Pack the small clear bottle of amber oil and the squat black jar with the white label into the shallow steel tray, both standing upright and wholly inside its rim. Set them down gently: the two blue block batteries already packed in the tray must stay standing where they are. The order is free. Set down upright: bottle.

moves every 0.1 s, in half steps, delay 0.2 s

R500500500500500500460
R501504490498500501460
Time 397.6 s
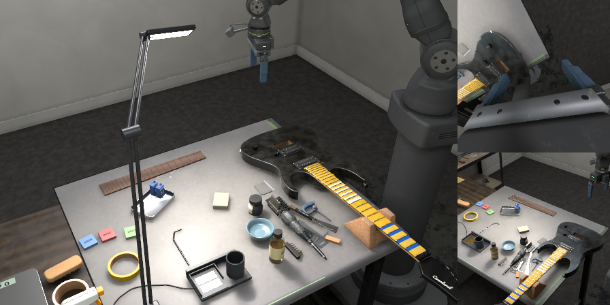C536 R523685610500600500477500597110

R499508477499498503460
R501516457500496507500
R501524435498496511500
R502530418496494512469
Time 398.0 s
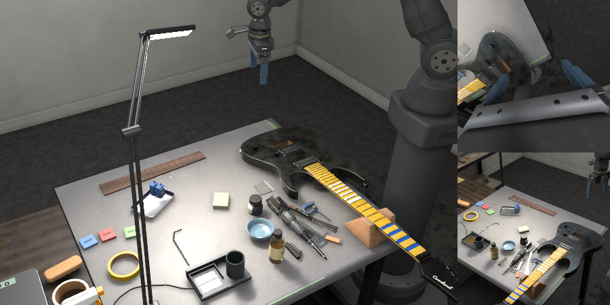C536 R523686606499600500476500597106

R502534406496494512500
R502536399495494515500
R502538399495494515500
R503536401495494515500
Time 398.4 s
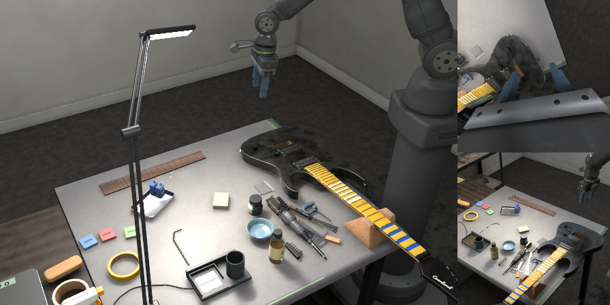C536 R523693589490599497473500596064

R504536398495492515500
R504536398492492514500
R503538396492492514500
R502536399492494514500
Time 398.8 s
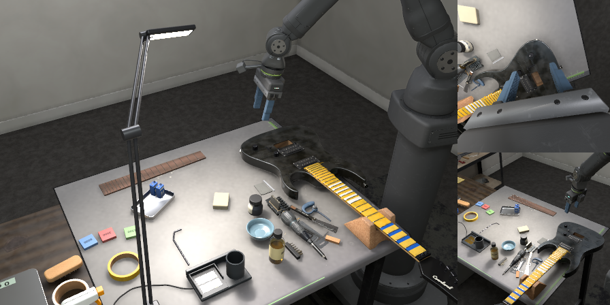C536 R524701567479598494468499595064

R502536399495494515500
R503536401494494513500
R503536396492492514500
R501534402492492514500
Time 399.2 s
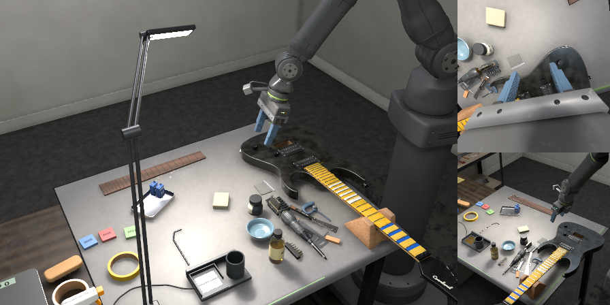C536 R524709546470595489463499593064

R502534404494492513500
R501528416493494512500
R500520433494496509500
R499510458497498507500
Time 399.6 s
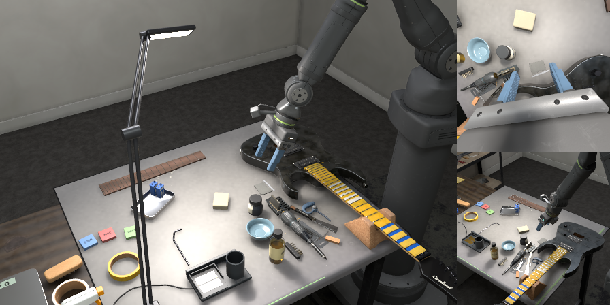C536 R525716526462591483459500591064

R499504479
hold
hold
hold
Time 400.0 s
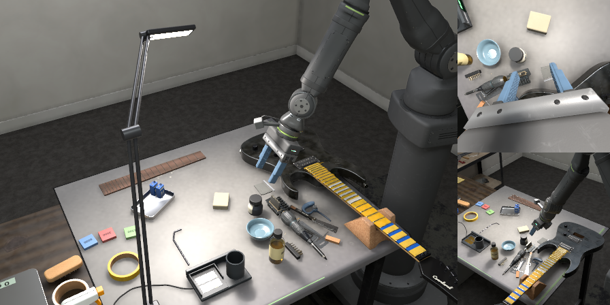C536 R525718518459589481458499591064

R498502494500496500500
R497506488500492500500
R496510479499484498500
R495512470499480498500
R495514465498478501500
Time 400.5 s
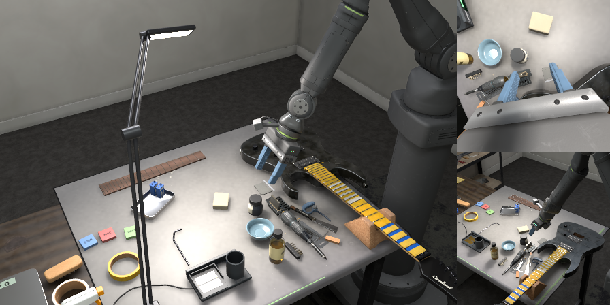C536 R524719517459589481455499589064

R496514467498478501500
R496510474498482501500
R496506483500486500500
R498504489
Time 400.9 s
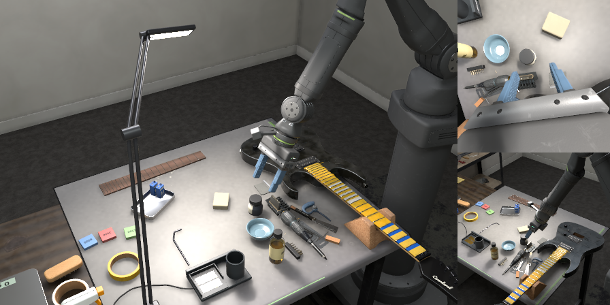C536 R523722511463589475443500582064

R498502494500496500500
hold
hold
hold
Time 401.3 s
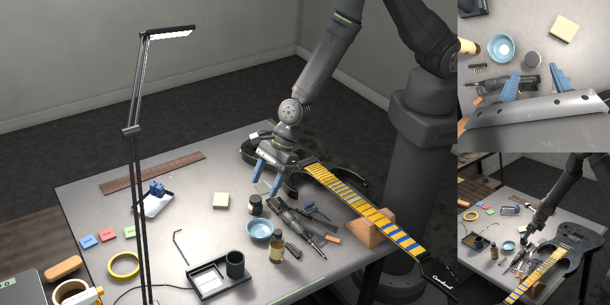C536 R523723508465589472437500578064

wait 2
R495514496
R489528490
R481542486
R477548482
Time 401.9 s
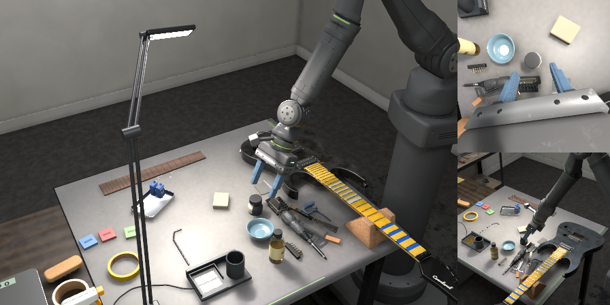C536 R522725507465589472437500578064

R479544482
R484532486
R491516494
R496508498
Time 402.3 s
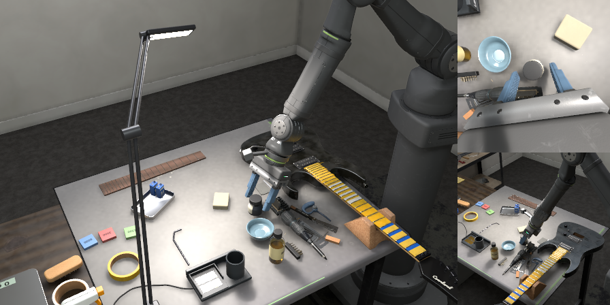C536 R518734504465589472437500578064

hold
hold
R500498500500500500471
hold
R500500500
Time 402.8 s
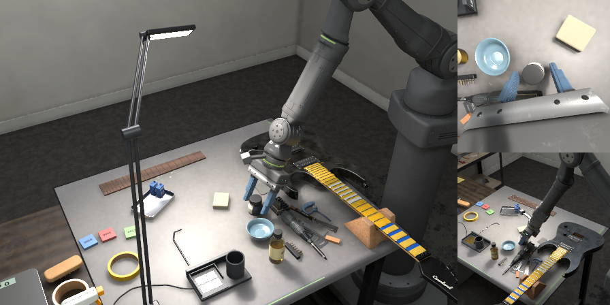C536 R517735504465589472437500578064

hold
hold
hold
hold
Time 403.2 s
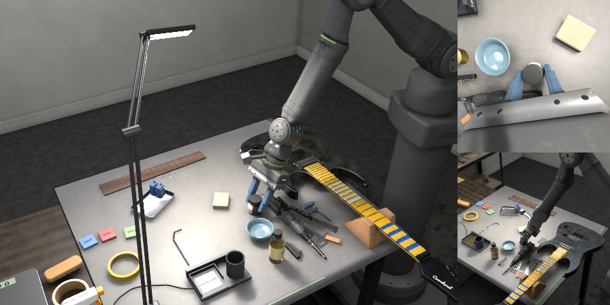C536 R517735504465589472437500578041

hold
R500484500
R498466501
R493444500
R484434501500502500500
R456442502500508500500
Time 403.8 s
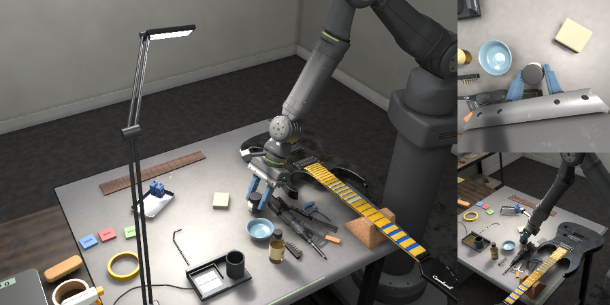C536 R517732504465589472437500578041

R422460505500512500500
R401480504500516500500
R393492504501518502500
R392500505501518502500
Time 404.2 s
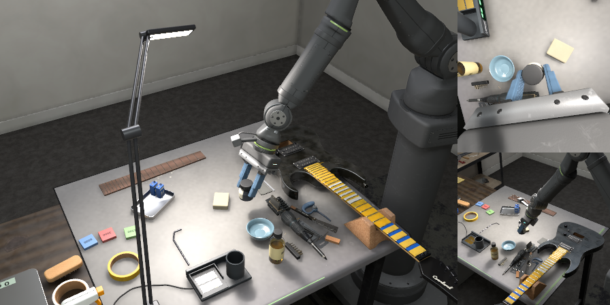C536 R508721504464590474441500580041

R389502504498516501500
R389500504498516501500
R392500505500516500500
R391500503501518502500
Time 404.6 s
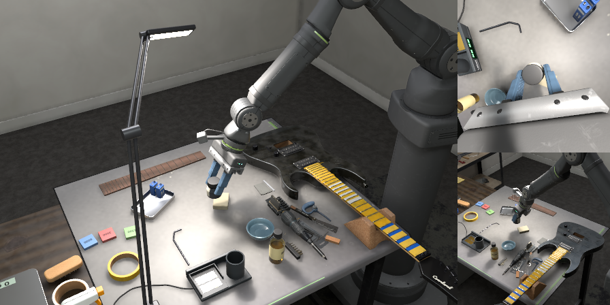C536 R485720505461590478451500587041

R393500504499518503500
R398500503499516503500
R411500505500512500500
R430500502500510500500
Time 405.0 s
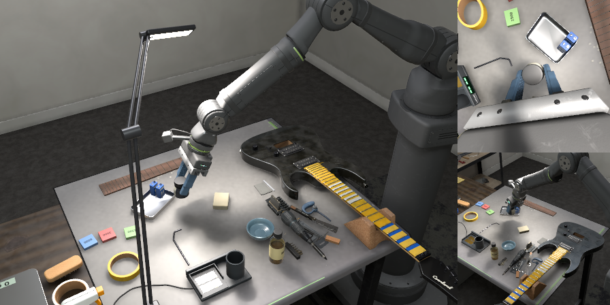C536 R462720506458589484462499593041

R449500502498508501500
R468498499
R484500501501502502500
R493498500
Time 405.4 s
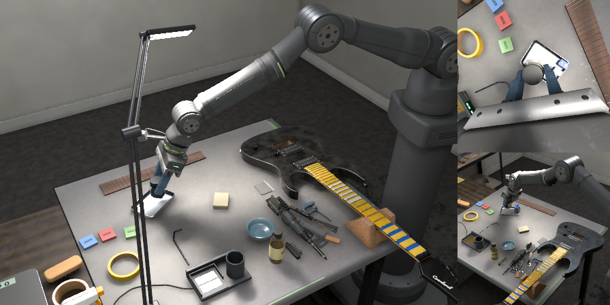C536 R447720507457589487470500595041

hold
hold
hold
hold
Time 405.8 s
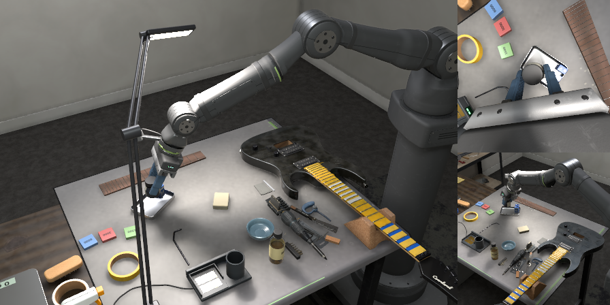C536 R445720507457589487471499596041

R487504499
R475512497
R463528498
R460536497
R470546498
R487546499
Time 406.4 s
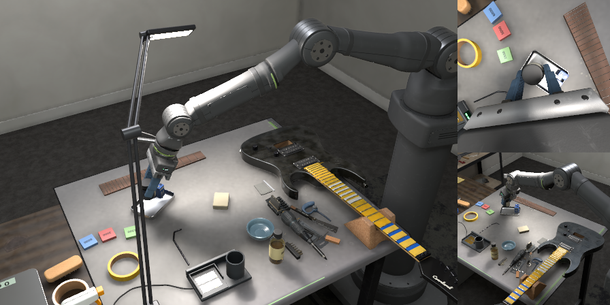C536 R440723506457589487471499596041

R496540500
R498526501
R500514500
R499508498500502500515
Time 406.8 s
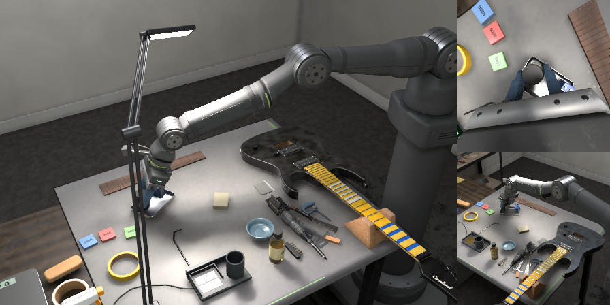C536 R436732506457589487471499596041

hold
hold
hold
hold
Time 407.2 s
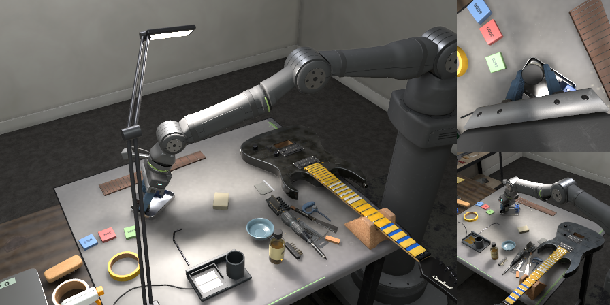C536 R436734506457589488471499596041

hold
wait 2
R507486503
R512468504
R520444506
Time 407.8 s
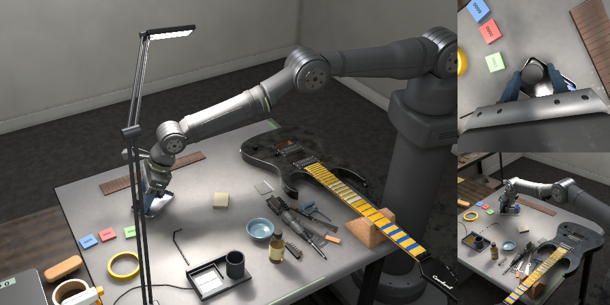C536 R436735506457589488471499596056

R530432507499498498500
R545426500499496498500
R560436490501494497500
R580458473502492496500
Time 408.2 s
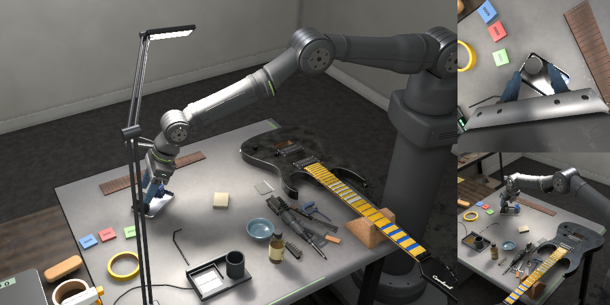C536 R440725507457589487471500596056

R594478461503488493495
R600490453503486493500
R599492454503486493500
R603492449503486493495
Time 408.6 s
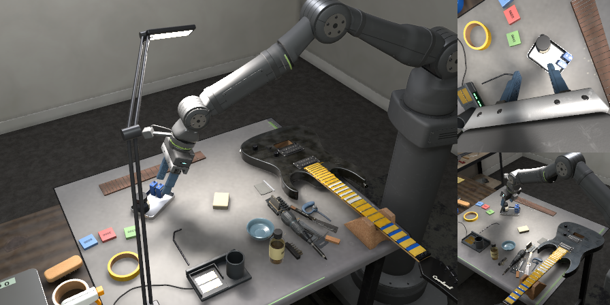C536 R456715502460590486465499594056

R602494452503486493500
R602492452503486493500
R599494454503486493500
R600494453503486493500
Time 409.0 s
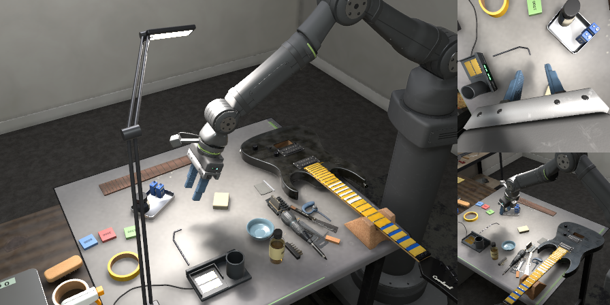C536 R477713492465592484456499590046

R600494453503486493500
R600492453503486493500
R599494454503486493500
R600494453503486493500
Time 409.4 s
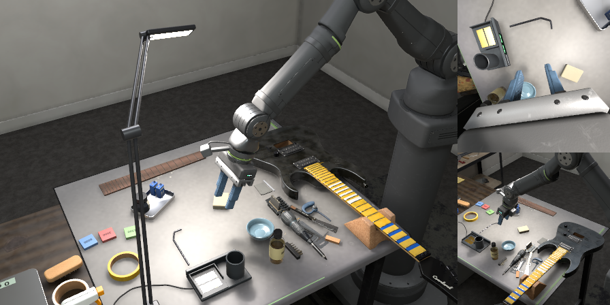C536 R498712482470594482447499585046

R599492454504486495500
R594494457504486495500
R584494461502488496500
R564496471502490496500
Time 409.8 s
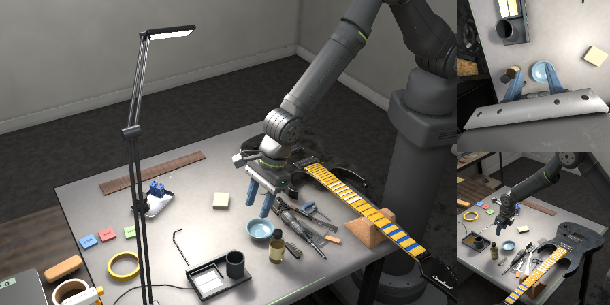C536 R519710472475595482439499579046

R544496479502494496500
R527500487501496497500
R515500493
hold
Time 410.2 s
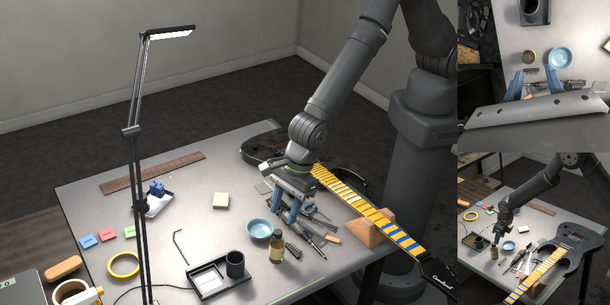C536 R533709466479596482433499574046

R502500499
hold
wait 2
R492508495
R485518488
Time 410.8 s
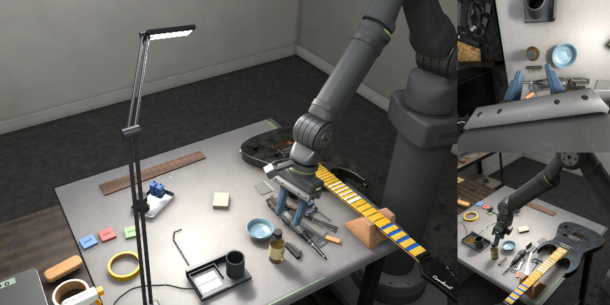C536 R535709465480596482433500574046

R479532482
R476538477
R480534480
R486524485
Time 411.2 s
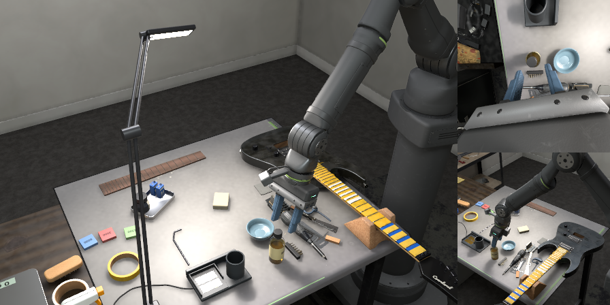C536 R532714462480596482433500574046

R490512492
R495506496
hold
R500500500
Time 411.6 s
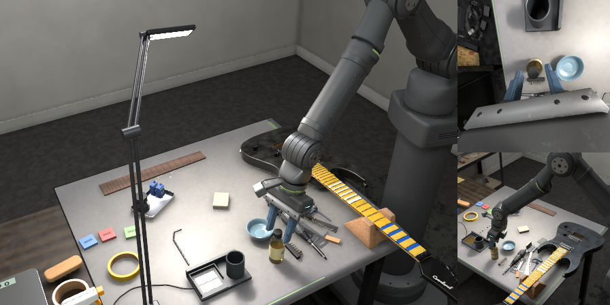C536 R529718459480596482433500574046

R500498500500500500471
hold
R500500500
hold
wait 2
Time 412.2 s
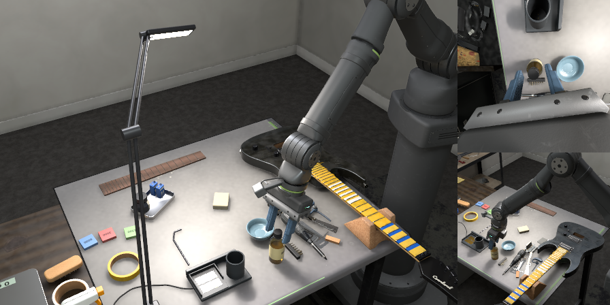C536 R529719459480596482433500574035

hold
hold
R500484500500500500495
R500462500
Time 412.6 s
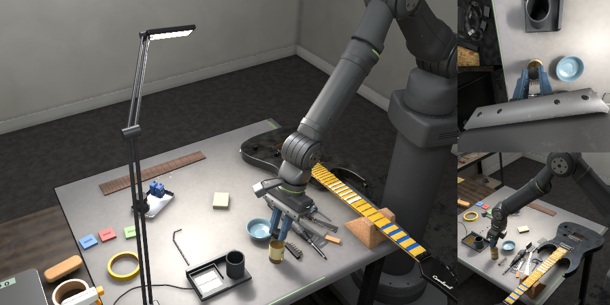C536 R529719459480596482433500574021

R495436503
R487424509500502500500
R466426524500506500500
R440440540500510500500
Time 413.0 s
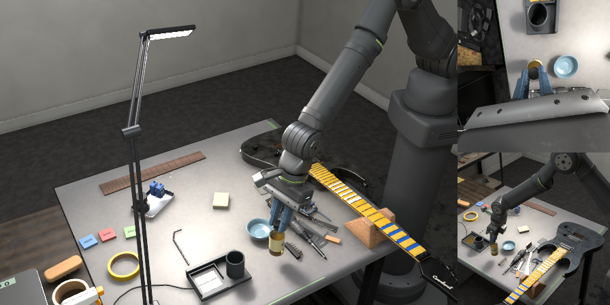C536 R528709460480596482433500574020

R420466556500514500500
R408488564500518500500
R409502565502518499500
R405500567500518500500
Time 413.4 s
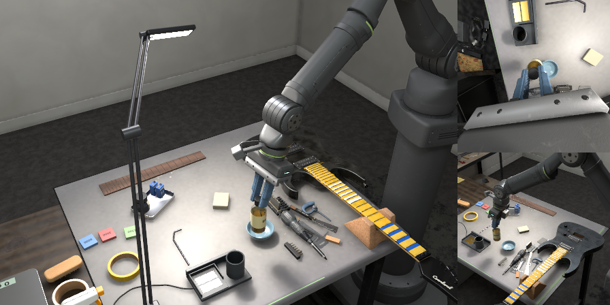C536 R515699469478596483439500579020

R405500567501516502500
R403500567501518502500
R408500564500518500500
R404498569500518500500
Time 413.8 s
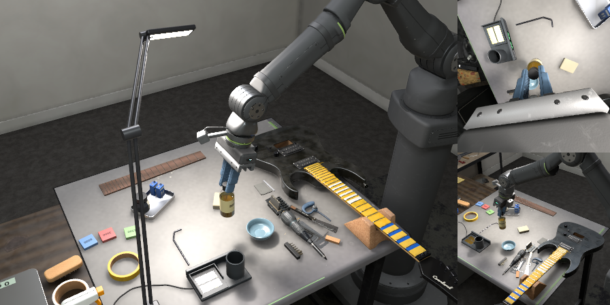C536 R495699483477596487449500586020

R407500566501516502500
R406500565501516502500
R411500561500516500500
R417500560500516500500
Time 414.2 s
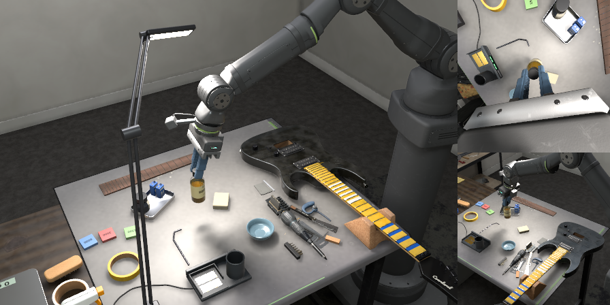C536 R476699497475596490461499592020

R438500544499512503500
R456498531499508503500
R471498518
R485500510500502500500
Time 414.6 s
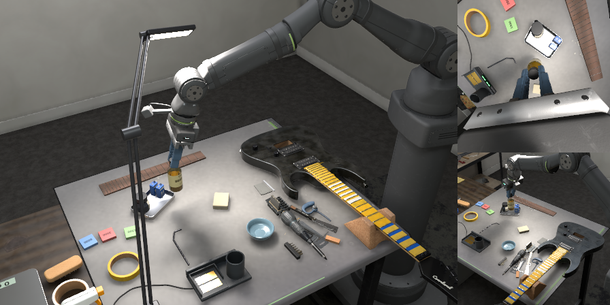C536 R460699508474596492470500595020

hold
R498500501
hold
hold
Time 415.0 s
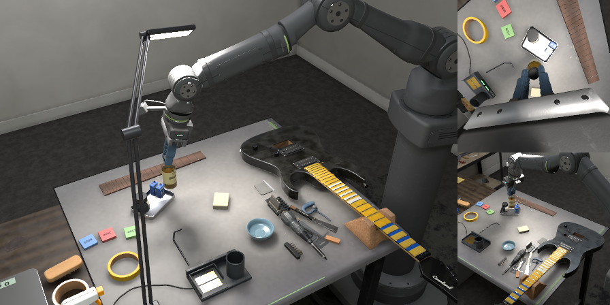C536 R457699510474596492471500596020

hold
R485502502
R468504502
R453514504
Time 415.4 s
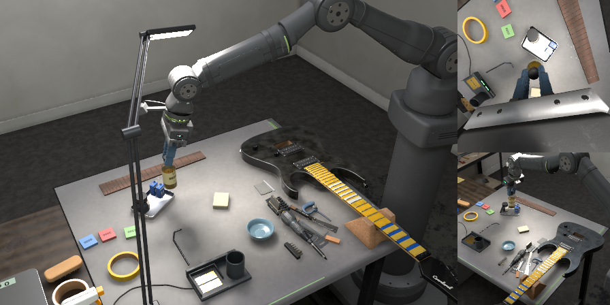C536 R457699510474596492471500596020

R449522502
R462542503
R484554501
R496558500
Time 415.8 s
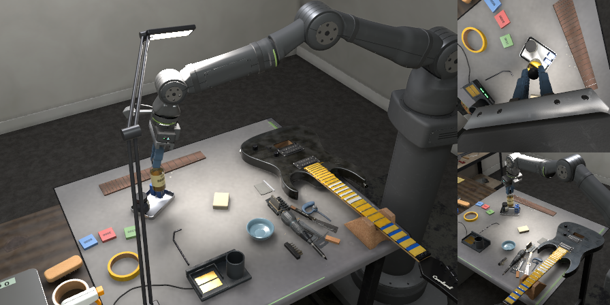C536 R448703511474596493471500596020

R500556500
R500544500
R500530500
R502516499
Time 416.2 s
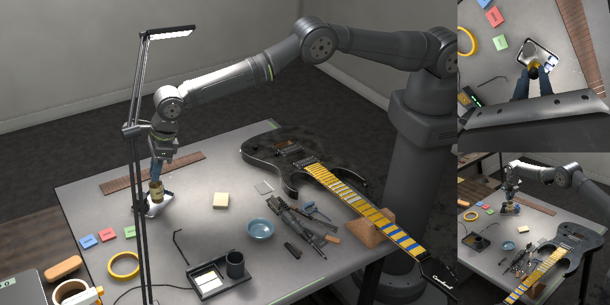C536 R447715511474596493471500596020

R500508500500500500525
hold
R500502500
hold
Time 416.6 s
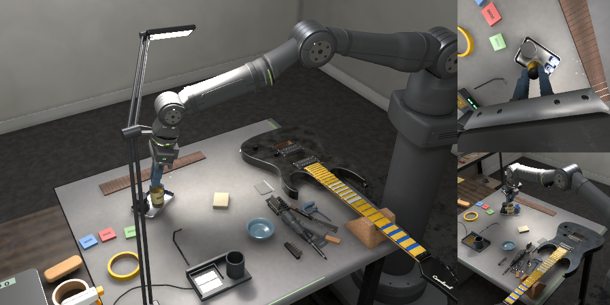C536 R447718511474596492471500596020

hold
hold
hold
hold
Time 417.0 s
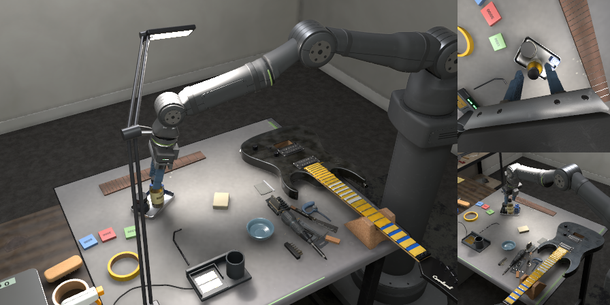C536 R447718511474596493471500596045

R504482502
R511464502500500500525
R526442507
R544434513
